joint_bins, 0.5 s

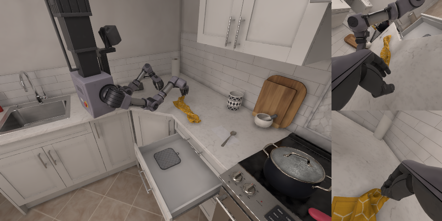R joints 53 -7 64 16 -73 -25, 747 -131 363, 17 10 -98, 84 50 20, 0, tips 14 40 125, 20 48 125, 5 49 127, -11 47 122, -28 48 109. L joints 51 -5 79 47 -111 -63, 619 83 392, 11 -18 -98, 1 98 -18, 27, tips 15 -26 125, 22 -67 125, 5 -68 125, -13 -68 122, -33 -69 109. Torso joints 501. Base. Camera -289 -1054 1052, 56 64 -53, 74 -67 -3

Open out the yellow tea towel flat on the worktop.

140 106 100 118 142 124 0 128 128 128 128 128 128 128 128 128 128 128 128 128 128 128 128 128 128 128 128 128 72 128 128 128 128 128 128 128 128 128 128 128 128 128 128 128 128 128 116 112
